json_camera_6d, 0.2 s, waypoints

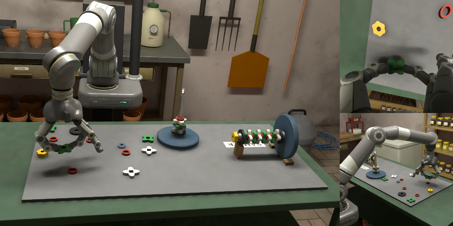R -332 112 1213, -9 91 40, 89 -11 43, 30, tips 0 -29 158, 30 108 170, 0 24 160, -30 105 171. Base. Camera 713, 9 -91 -41
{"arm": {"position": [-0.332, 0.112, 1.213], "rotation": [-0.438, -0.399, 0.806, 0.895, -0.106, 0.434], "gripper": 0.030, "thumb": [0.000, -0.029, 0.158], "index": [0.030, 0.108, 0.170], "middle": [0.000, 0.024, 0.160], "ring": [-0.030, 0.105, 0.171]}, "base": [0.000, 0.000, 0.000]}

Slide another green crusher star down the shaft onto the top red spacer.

{"arm": {"position": [-0.298, 0.082, 1.240], "rotation": [-0.426, -0.408, 0.807, 0.900, -0.104, 0.423], "gripper": 0.014, "thumb": [0.000, -0.025, 0.157], "index": [0.030, 0.104, 0.172], "middle": [0.000, 0.019, 0.159], "ring": [-0.030, 0.101, 0.173]}, "base": [0.000, 0.000, 0.000]}
